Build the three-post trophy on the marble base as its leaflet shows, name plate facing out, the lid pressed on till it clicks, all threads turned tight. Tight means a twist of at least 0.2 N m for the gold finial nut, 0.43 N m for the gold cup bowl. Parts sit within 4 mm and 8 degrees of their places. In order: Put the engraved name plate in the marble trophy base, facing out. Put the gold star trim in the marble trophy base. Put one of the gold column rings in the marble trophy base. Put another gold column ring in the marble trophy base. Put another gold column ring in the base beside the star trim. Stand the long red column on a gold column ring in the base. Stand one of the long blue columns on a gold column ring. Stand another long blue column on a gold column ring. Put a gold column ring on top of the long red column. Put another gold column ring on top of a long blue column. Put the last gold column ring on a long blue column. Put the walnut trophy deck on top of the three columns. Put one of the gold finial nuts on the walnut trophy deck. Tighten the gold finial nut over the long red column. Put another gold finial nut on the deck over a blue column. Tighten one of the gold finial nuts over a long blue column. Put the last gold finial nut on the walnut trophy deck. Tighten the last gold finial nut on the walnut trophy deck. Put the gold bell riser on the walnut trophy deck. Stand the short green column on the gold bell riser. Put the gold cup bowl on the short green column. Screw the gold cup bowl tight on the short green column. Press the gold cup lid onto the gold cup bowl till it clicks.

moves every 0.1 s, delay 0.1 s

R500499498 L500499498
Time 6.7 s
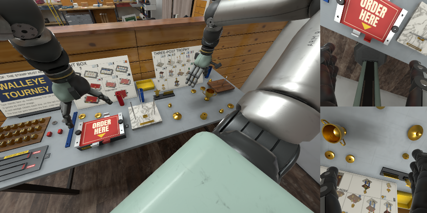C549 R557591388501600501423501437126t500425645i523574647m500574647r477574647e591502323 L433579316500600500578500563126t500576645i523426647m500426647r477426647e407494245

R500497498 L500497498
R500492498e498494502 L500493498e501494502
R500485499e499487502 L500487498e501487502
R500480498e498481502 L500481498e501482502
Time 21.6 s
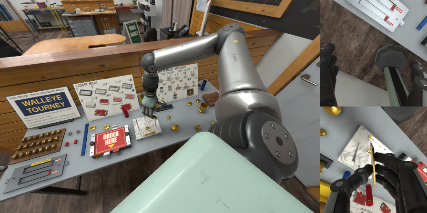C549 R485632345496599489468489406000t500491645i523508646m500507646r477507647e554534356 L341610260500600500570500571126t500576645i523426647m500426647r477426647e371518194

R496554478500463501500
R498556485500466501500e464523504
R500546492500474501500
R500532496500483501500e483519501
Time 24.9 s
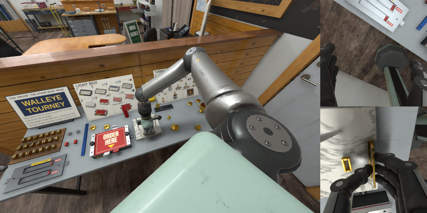C549 R481667341503599486533486407000t500491645i523508646m500507646r477506646e537551359 L341610260500600500570500571126t500576645i523426647m500426647r477426647e371518194

R501504499
R501504499
R501504500
R501503500
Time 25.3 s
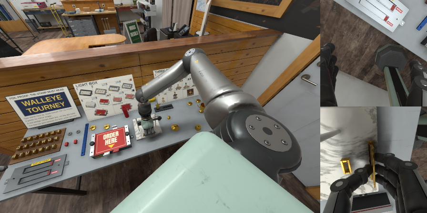C549 R481669341503599486533486407000t500491645i523508646m500507646r477506646e536552359 L341610260500600500570500571126t500576645i523426647m500426647r477426647e371518194

R501499499
hold
hold
hold
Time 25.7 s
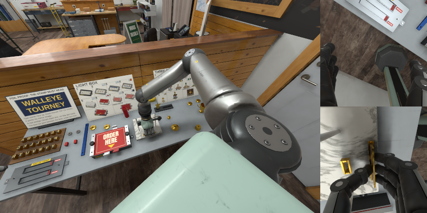C549 R480669341503599486533486407000t500491645i523508646m500507646r477506646e536552359 L341610260500600500570500571126t500576645i523426647m500426647r477426647e371518194

hold
hold
Rt500506498i500497499m500496499r500495498
Rt500502500i500499500m500499500r500499500
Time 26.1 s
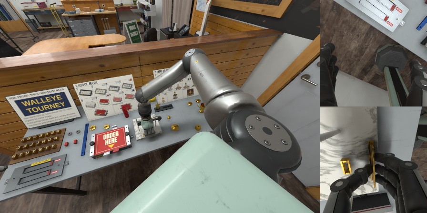C549 R480669341503599486533486407000t500491645i523508646m500507646r477506646e536552359 L341610260500600500570500571126t500576645i523426647m500426647r477426647e371518194

Rt500499500i500501500m500501500r500501500
hold
Rt500499499m500501499r500501499
Ri500501500m500501500r500501500
Rt500497500i500504500m500503500r500504500
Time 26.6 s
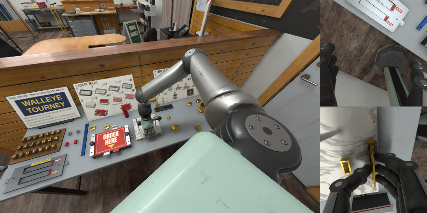C549 R480669341503599486533486407002t500489645i523509646m500509646r477508647e536552359 L341610260500600500570500571126t500576645i523426647m500426647r477426647e371518194

Rt500492500i500507500m500507500r500508500
Rm500507500
Rt500495500
Rr500503500
